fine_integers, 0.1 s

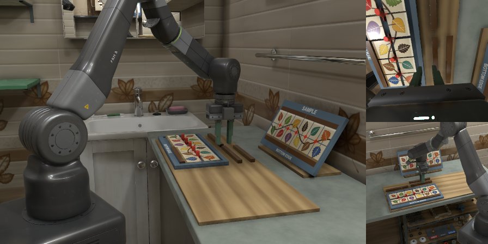R 591 -24 914, -1 0 -100, 89 -45 -1, 25. Base. Camera -188 -773 1215, 62 76 -22, 77 -63 -1
59108,-2361,91404,-26731,-16375,57,2538,0,0,0

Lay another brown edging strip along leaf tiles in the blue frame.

61156,-3533,90509,-26782,-16402,0,2538,-14,-10,-2
